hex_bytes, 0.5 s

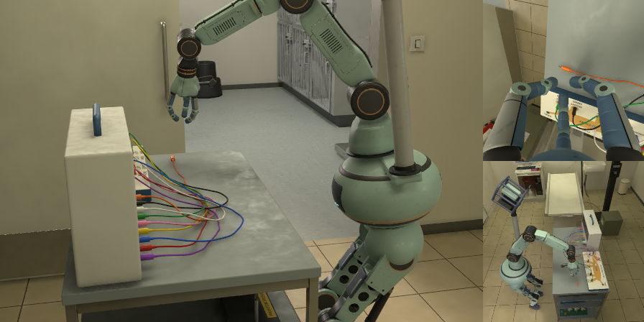R -196 466 1953, -14 96 25, -15 23 -96, 23, tips 0 -19 147, 17 10 147, -17 10 147. Base. Camera 621, 0 30 95, 100 1 0

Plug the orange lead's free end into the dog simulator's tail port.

7ADA05A6DBB780D544D65800800800800800800800800800800800800
